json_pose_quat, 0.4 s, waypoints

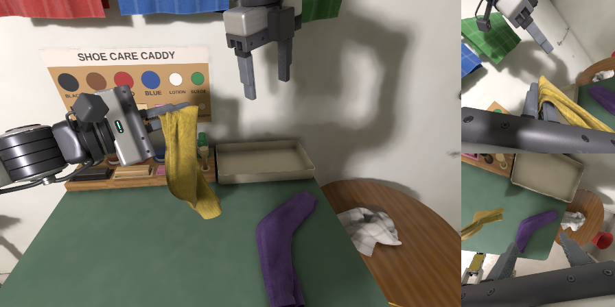R 504 -131 1133, 9 -18 -98, 46 -87 20, 70. L 488 19 1094, 46 -89 0, -51 -27 -82, 4. Base. Head -8 36. Camera 127 -12 1262, 80 -11 -59, -14 -99 0
{"right": {"position": [0.504, -0.131, 1.133], "rotation": [0.099, 0.966, 0.239, 0.022], "gripper": 0.070}, "left": {"position": [0.488, 0.019, 1.094], "rotation": [0.047, 0.368, -0.603, 0.706], "gripper": 0.004}, "base": [0.000, 0.000, 0.000], "head": [-0.141, 0.629]}

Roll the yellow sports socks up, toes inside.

{"left": {"position": [0.488, 0.019, 1.095]}, "head": [-0.142, 0.631]}
